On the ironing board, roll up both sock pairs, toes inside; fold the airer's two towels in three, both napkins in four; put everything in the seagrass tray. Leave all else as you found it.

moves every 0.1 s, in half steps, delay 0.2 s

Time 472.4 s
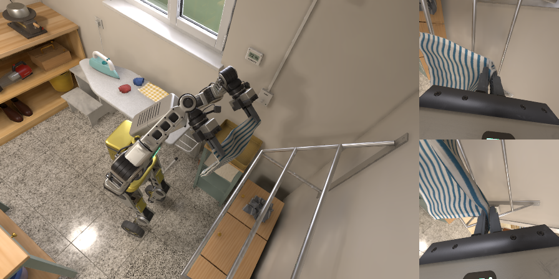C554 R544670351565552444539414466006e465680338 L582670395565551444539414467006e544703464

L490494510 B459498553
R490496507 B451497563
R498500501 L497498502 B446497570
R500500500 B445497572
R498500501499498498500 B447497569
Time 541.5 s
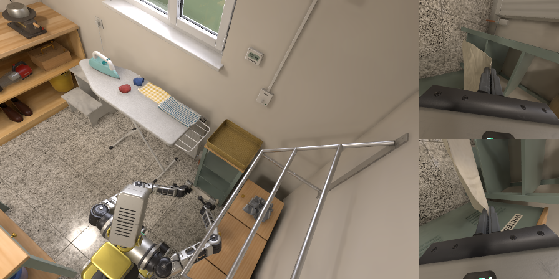C554 R584918400540569561538428557002e570839310 L539918430540569560538428558002e448865393

B499500505
B503500513
B504500523
L498500501 B505500533
R500500503 B506500542
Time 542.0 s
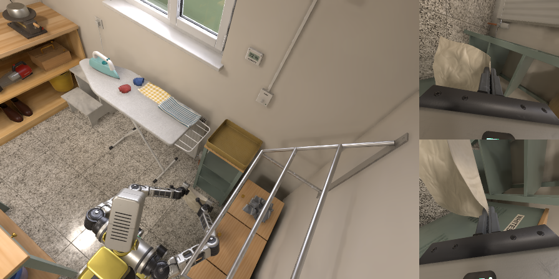C554 R579918401538569562537428558002e566839307 L534918429539569561537428559002e444865388

L498500501 B507500551
R498500501 L498500501 B508501559
B509501566
R498500501 B510501571
B510501576
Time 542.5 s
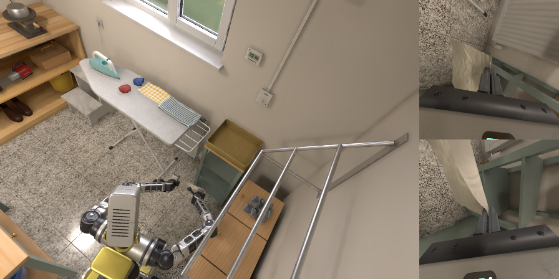C554 R559918426526569567526428564002e564839330 L509918446527569567526428564002e429865389

L498502501 B511501580
B511501582
B512500582
B512501581
B511501580
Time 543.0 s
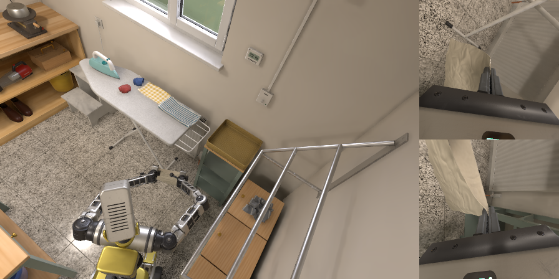C554 R518918458506569572506428569002e551839367 L465919463507569572506428569002e405865386

B511501577
L502498499 B510500573
B510500567
B508501561
B507501553
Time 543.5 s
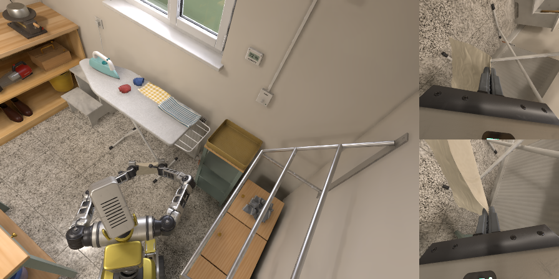C554 R471918477486569571487428568002e528839399 L419919467486569571486428568002e382865375

B506500544
R502500499 B505500535
L503500500 B504500526
R502500499 B503500516
R504500499 L503500500
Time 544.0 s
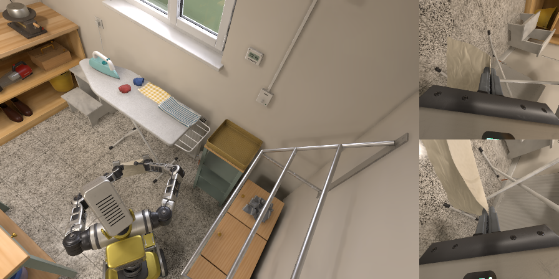C554 R441918481474569567475428564002e509839415 L391918462474569568475428565002e370865365

hold
hold
R498500501
hold
hold
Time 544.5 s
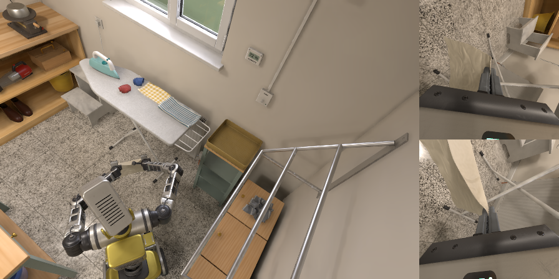C554 R439918482472569567474428564002e506839417 L389918462473569567474428564002e369865364

R500500500
hold
hold
hold
hold
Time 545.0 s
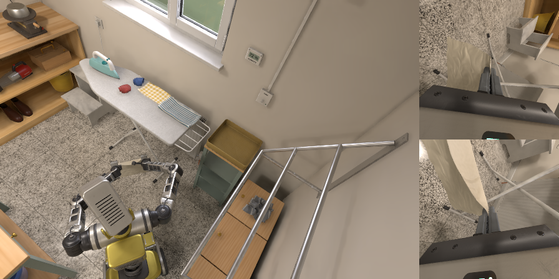C554 R439918482472569567474428564002e506839417 L389918462473569567474428564002e369865364

hold
hold
hold
hold
hold
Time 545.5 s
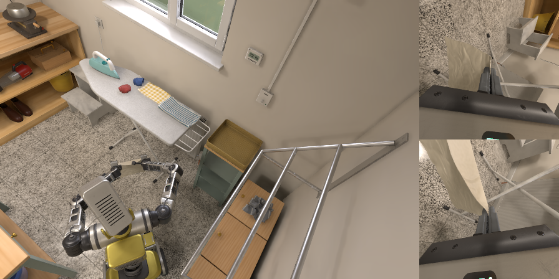C554 R439918482472569567474428564002e506839417 L389918462473569567474428564002e369865364

hold
hold
hold
hold
hold
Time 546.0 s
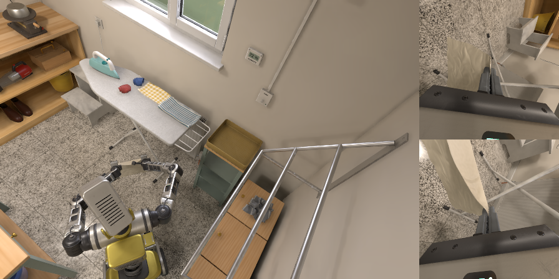C554 R439918482472569567474428564002e506839417 L389918462473569567474428564002e369865364

hold
hold
hold
hold
hold
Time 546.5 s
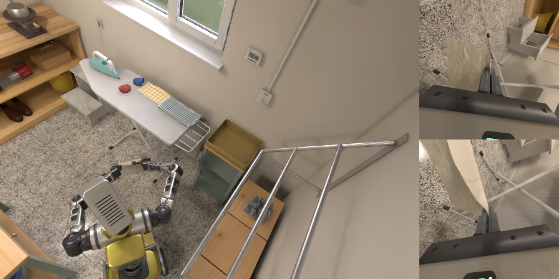C554 R439918482472569567474428564002e506839417 L389918462473569567474428564002e369865364

hold
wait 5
R500494500 L500494500
R500488500e500488500 L500488500e500488500
R500480500e500478500 L500478500e502478499
R500472500e498472501 L500472500e503470500
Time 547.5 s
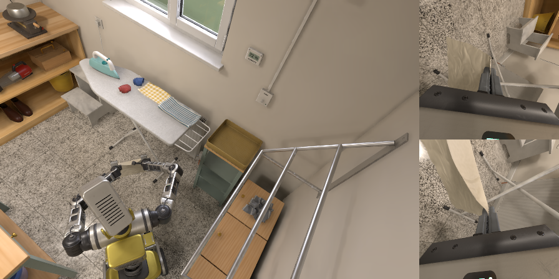C554 R439918482472569567474428564002e506838417 L389918462473569567474428564002e369865364

R500466500e500466500 L500468500e500464500
R500458500e500460500 L500460500e500460500
R500452500e500454500 L500452500e498456501
R500448500e503452500 L500448500e496454501
R500452500e503454500 L500452500e497456500
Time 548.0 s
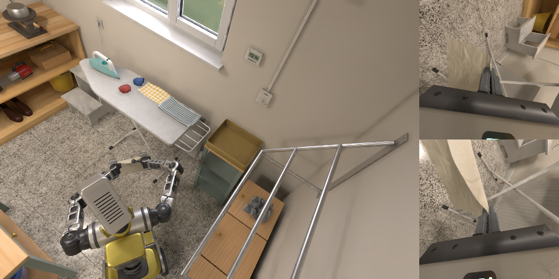C554 R439910482472569567474428564002e506830417 L389910462473569567474428564002e369856364

R500454500e500454500 L500454500e500456500
R500456500e498456501 L500456500e500456500
R500458500e500458500 L500458500e500458500
R500458500e500458500 L500458500e500458500
R500456500e500456500 L500456500e500458500
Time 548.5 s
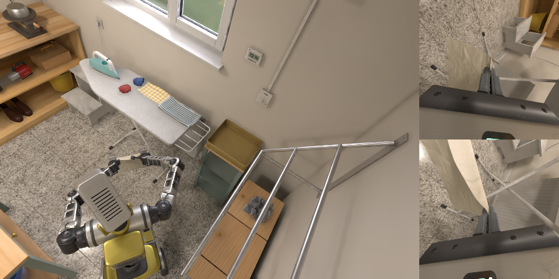C554 R439897482472569567474428564002e507818417 L389897462473569567474428564002e368844364

R500458500e500458500 L500458500e500458500
R500462500e500460500 L500462500e500460500
R500462500e500462500 L500462500e500460500
R500462500e500462500 L500460500e500460500
R500460500e500460500 L500460500e500460500
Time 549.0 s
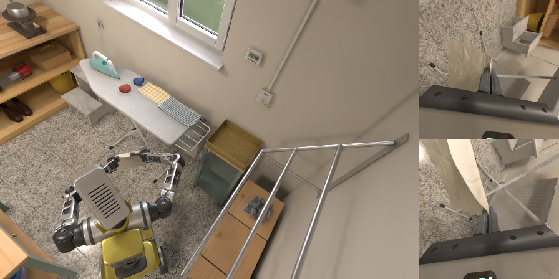C554 R439886482472569567474428564002e507807417 L389886462473569567474428564002e368833364

R500460500e500460500 L500460500e500462500
R500460500e500460500 L500460500e500462500
R500462500e500460500 L500460500e500460500
R500460500e500460500 L500462500e500460500
R500460500e500460500 L498462501e500460500
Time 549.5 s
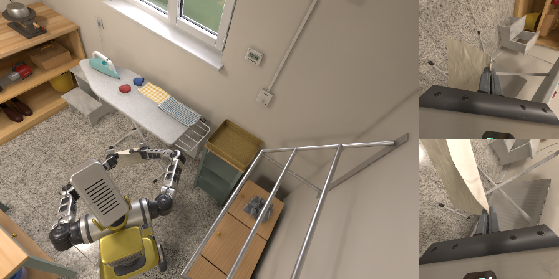C554 R439875482472569567474428564002e507796417 L389875462473569567474428564002e368823364

R500462500e500462500 L500462500e500462500
R500462500e500462500 L500460500e500462500
R500462500e500462500 L500462500e502462499
R500458500e500458500 L500460500e502458499
R500458500e498456501 L500458500e500456500
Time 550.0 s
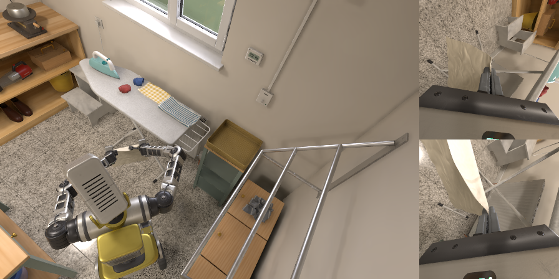C554 R439865482472569567474428564002e507786417 L389865462473569567474428564002e368812364

R500458500e498458501 L500456500e500458500
R498458501e500460500 L500458500e500458500
R500458500e500458500 L500458500e500458500
R500460500e500458500 L500460500e500458500
R500458500e500458500 L500458500e500458500
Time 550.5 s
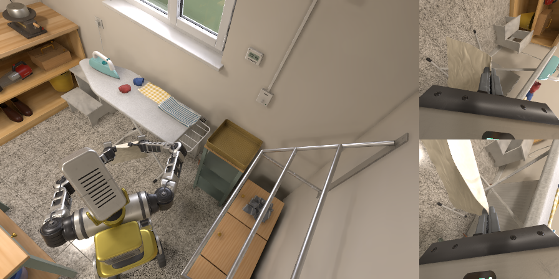C554 R439853482472569567474428564002e506775417 L389854462473569567474428564002e368801364

R500458500e500458500 L500458500e500458500
R500458500e500458500 L500458500e500458500
R500460500e500458500 L500460500e500460500
R500462500e500462500 L500462500e502462499
R500468500e497464500 L500468500e504462499
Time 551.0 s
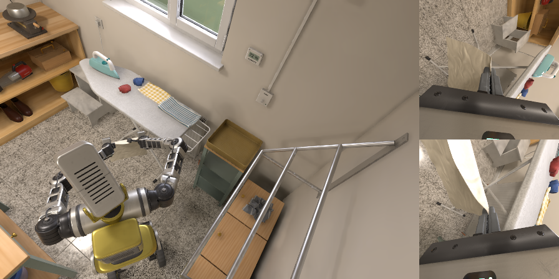C554 R439842482472569567474428564002e506764417 L389843462473569567474428564002e368790364

R500476500e497470500 L500476500e504468499
R500484500e497482500 L500484500e503480500
Re500492500 Le500492500
hold
R500498500 L500498500
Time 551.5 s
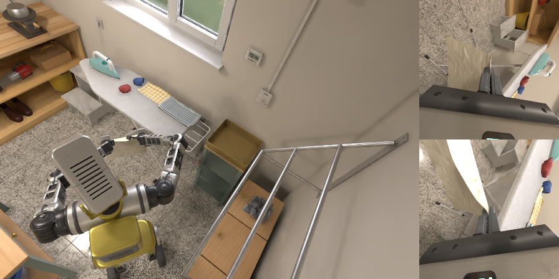C554 R439835482472569567474428564002e506755417 L389835462473569567474428564002e369781364

hold
hold
hold
R499496498 L499496498
R498484490 L498486490
R495472479 L495472479
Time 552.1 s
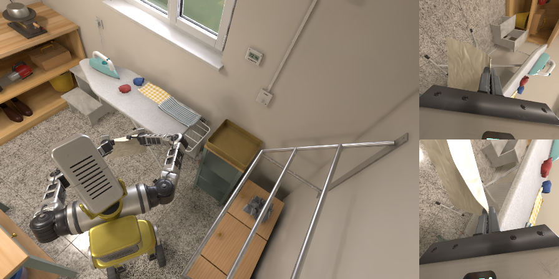C554 R439835482472569567474428564002e506755417 L389835462473569567474428564002e369781364

R494458470499500498500 L494458470497500500500
R492450464497500500500 L492450464
R491444460497500500500 L491444460
R491440455 L491440455499500498500
R490434451499500498500e514452495 L490434451
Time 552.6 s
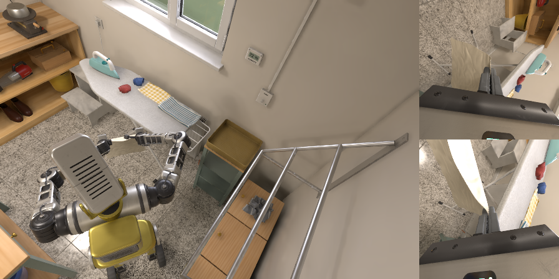C554 R437825475473570566474429565002e509750417 L388825455473570566474429565002e361779361

R488430448 L489428446497500500500e454470483
R488426445497500500500 L488424445e456466482
R489424442497500500500 L489424442e460468481
R489422439 L489424439497498500500e462472480
R488420438499500498500 L490420436e467468484
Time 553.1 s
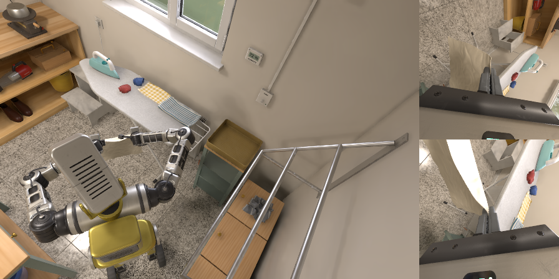C554 R435807461473571565474430566002e514738416 L385807441474571566474429566002e348773356

R490422436 L490420436e466464482
R489422435497500500500 L490420436497500500500e467466481
R490422436 L490422436496500498500e474468484
R491424438497500500500 L491424438e478468486
R489428439 L492426440e483464490
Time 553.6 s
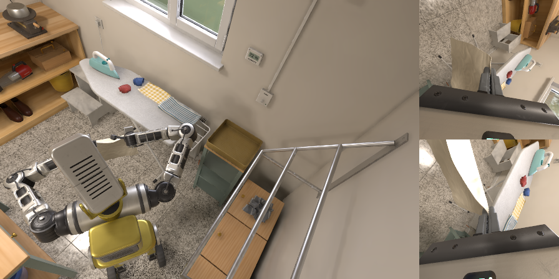C554 R432786444473572564473431567002e515726413 L382786424474572565473431567002e339765351

R490430441499500498500 L493430441
R491436445498500497500 L493436444497498500500
R493440449 L493440449
R494446453 L495444455497500500500e491462494
R495452457497500500500 L496450459e485446486
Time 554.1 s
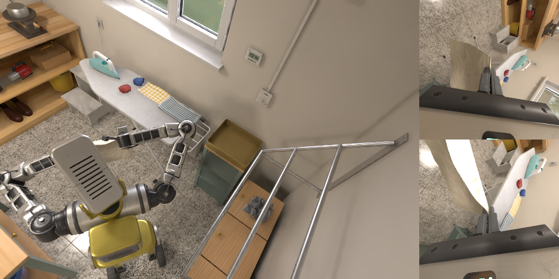C554 R430767428474573563472432568002e514714409 L380767408474573563473432568002e334756347

R495460465 L495458465498500497500e483444483
R497468471e495488493 L497468471e486452480
R499482484e494492492 L499482484e492470489
R499494496 L499494496498500501500
hold
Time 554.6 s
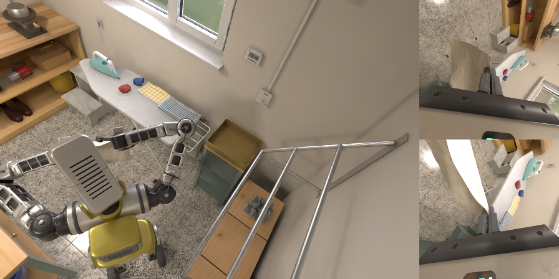C554 R429756418475574562472433569002e512707406 L379756398475574562472433569002e330744343

hold
hold
hold
hold
hold
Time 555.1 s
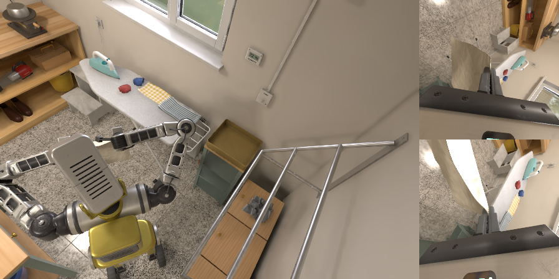C554 R429756418475574562472433569002e511706405 L379756398475574562472433569002e330743343

hold
hold
hold
hold
hold
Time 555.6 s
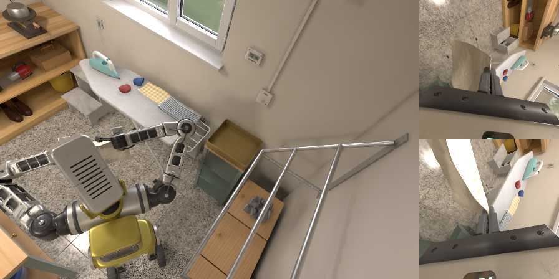C554 R429756418475574562472433569002e511706405 L379756398475574562472433569002e330743343

hold
hold
hold
hold
hold
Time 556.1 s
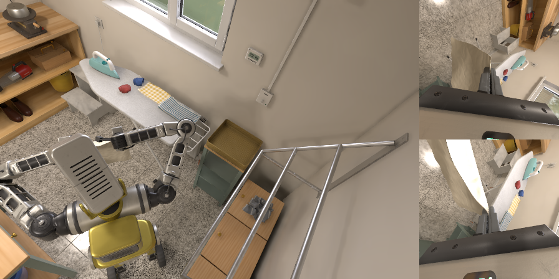C554 R429756418475574562472433569002e511706405 L379756398475574562472433569002e330743343

hold
hold
hold
hold
hold
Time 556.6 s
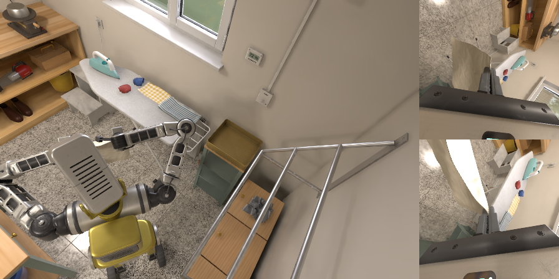C554 R429756418475574562472433569002e511706405 L379756398475574562472433569002e330743343

hold
hold
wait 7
B502500501
B508500504
B517500508
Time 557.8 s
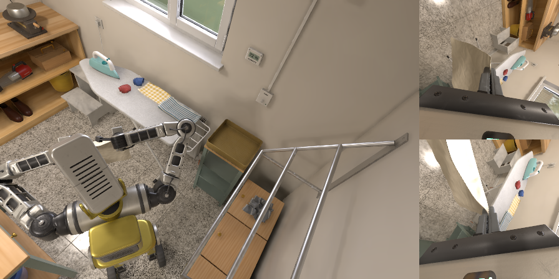C554 R429756418475574562472433569002e511706405 L379756398475574562472433569002e330743343

B525500512
B532501515
B539501519
B546501522
B552501525
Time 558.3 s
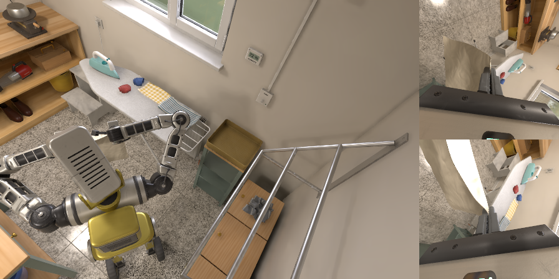C554 R420756428472574561469433567002e504706416 L371756406472574561470433568002e325743348

B557501528
R497500500 B562502530
B566502532
B569502533
B571502535
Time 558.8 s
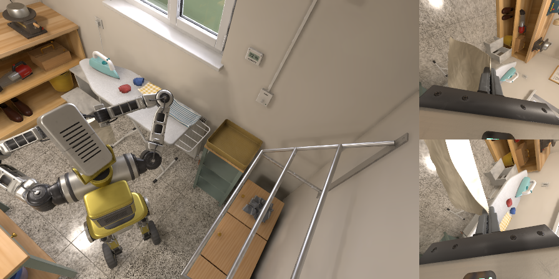C554 R396756452466574558463433564002e482706446 L350756425466574558463433564002e310743362

B572502536
L499500498 B573503536
B573503535
B572502534
B570502534
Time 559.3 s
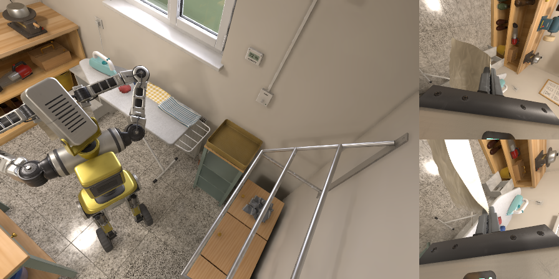C554 R361756478459574553455433559002e448706484 L319756445459574553455433559002e289743377

B567502533
B563502531
B558502528
B553501526
B547501523
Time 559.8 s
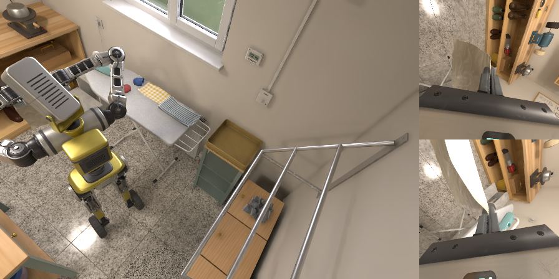C554 R326756499453574548448433553002e411706515 L288756461453574548448433553002e266743390

B541501520
B534501517
L502500499 B527500513
B519500509
B512500506
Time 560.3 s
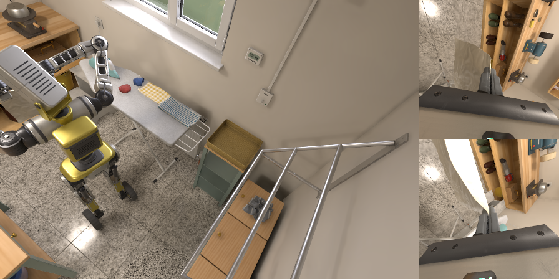C554 R302756509449574544444433549002e384706533 L267756469450574544444433549002e250743397

B505500502
L502498499 B501500495
R503500500 B500500488
B501500481
B502500474
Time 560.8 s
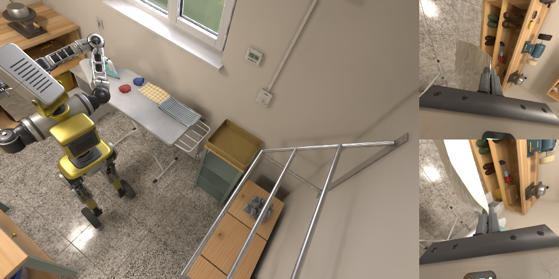C554 R299756511449574544444433548002e378706537 L264756471449574544444433549002e246743399

B504500466
R501500502 L501500502 B504500459
B505499453
B505499448
B505500442
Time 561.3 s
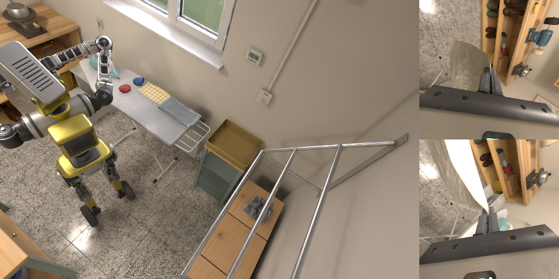C554 R309756520455574549450433555002e389706536 L269756484455574549450433555002e243743413

R502500499500502500500 B505500436
L500500500 B506500431
B507499427
R501500502 L501500502 B507499423
B507500420
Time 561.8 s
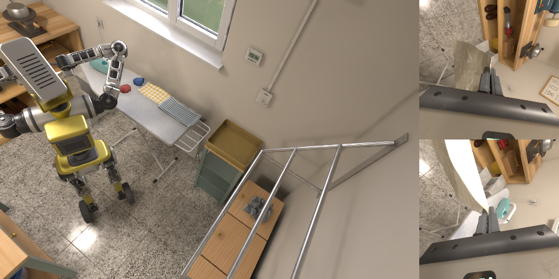C554 R330756533468574559464433565002e411706530 L284756507467574558464433565002e241743442

B507500418
B508500416
B508499415
R501500502 B508499414
L502500499 B507499414
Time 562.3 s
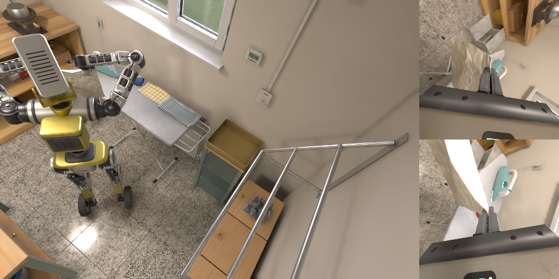C554 R361756541487574566485433573002e438706515 L309756531486574565485433573002e249743481

B507499415
B507500417
B507500419
B507500421
B507499424
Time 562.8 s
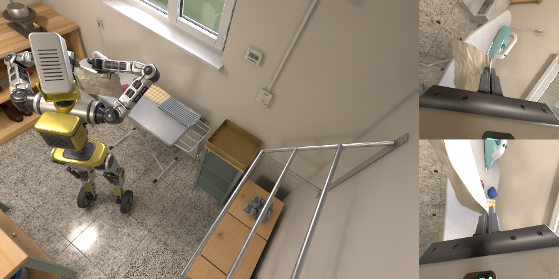C554 R395756540508574567509433574002e459706491 L342756546507574566508433574002e270743518

B507499428
B506499432
B506500437
B505500443
R498500501 L498500501 B504500449
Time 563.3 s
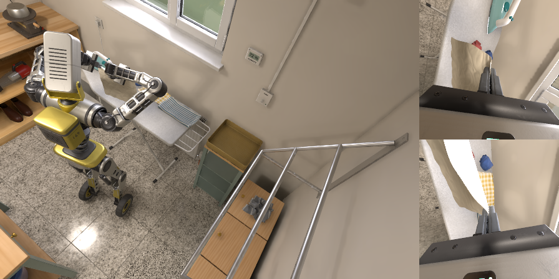C554 R422756531525574562528433569002e472706466 L373756551525574562528433569002e297743543

B504500455
B504500461
B503500468
B502500476
B501500483
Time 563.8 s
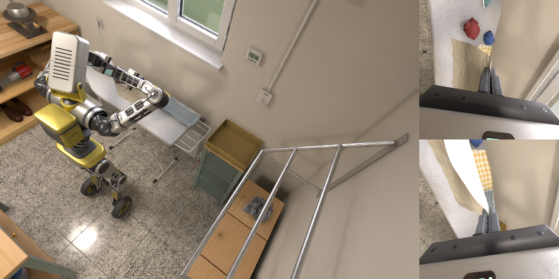C554 R438756521535574557539433563002e475706448 L392756549535574557539433563002e317743556

R497500502 L497500500 B501500490
hold
L498500501
hold
hold
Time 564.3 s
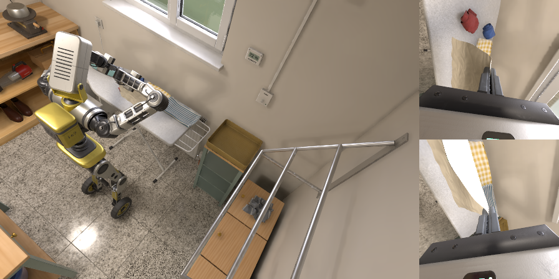C554 R441756519538574555542433561002e476706442 L397756548538574555542433561002e324743559

hold
hold
hold
hold
hold
